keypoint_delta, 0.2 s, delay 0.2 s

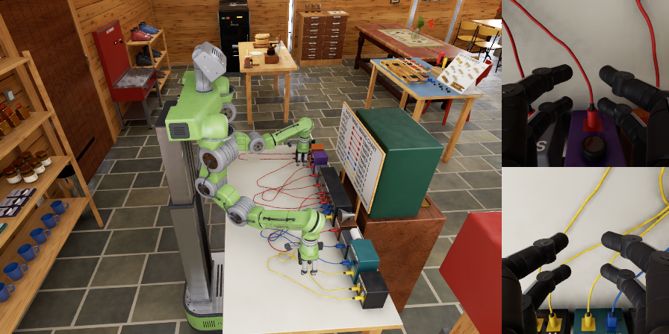R 194 1019 756, 0 100 0, -5 0 100, 31, tips 18 -23 147, 18 23 146, -18 23 147, -18 -24 147. L 272 1036 1513, -5 100 -1, 1 1 100, 25, tips 19 20 146, 18 -20 147, -18 -21 147, -18 21 146. Base. Camera 1918, -1 57 82, 100 3 0

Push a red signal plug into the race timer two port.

R500500500500500505501500496t500500500i500500500m500500500r500500500 L481506615500499507496500498t500501500i500500500m500500499r500500500 B500500500
